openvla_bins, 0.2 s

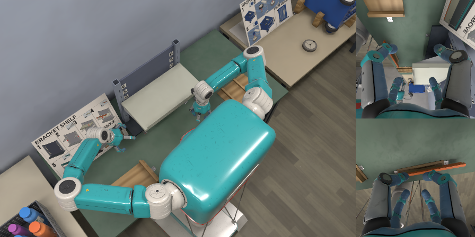R 112 -13 1770, -2 53 85, 95 27 -15, 39, tips 0 -27 123, 27 0 123, 0 26 123, -26 0 123. L -254 92 1643, 37 10 92, -93 3 37, 89, tips 0 51 123, 51 0 123, 0 -51 123, -51 0 123. Base. Camera 1788, 1 -45 -89

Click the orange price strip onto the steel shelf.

135 155 141 137 117 107 79 128 128 128 128 128 128 128 128 128 128 128 128 128 128 128 128 128 128 179 128 128 128 128 128 128 128 128 128 128 128 128 128 128 128
